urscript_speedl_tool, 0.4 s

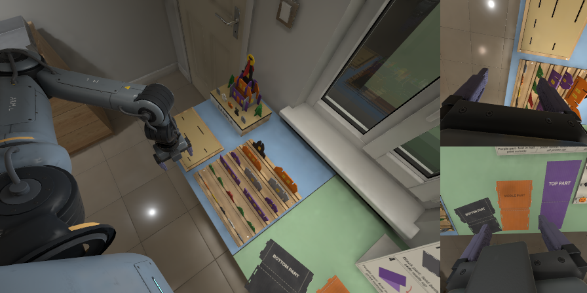R 415 583 -205, 0 100 0, 68 0 -74, 94. L -158 634 273, 0 100 0, 84 0 54, 94. Base. Head 47 63. Camera 837, 0 89 46, 100 0 0

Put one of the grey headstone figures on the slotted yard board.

speedl(in_tool([0.000, 0.000, 0.000, 0.00, 0.00, 0.00]), a=5) # right
rq_move(0) # right
speedl(in_tool([-0.016, 0.022, 0.071, 0.00, 0.00, -0.01]), a=5) # left
rq_move(109) # left
set_base([0.000, 0.000, 0.000])
set_head([0.00, 0.00])
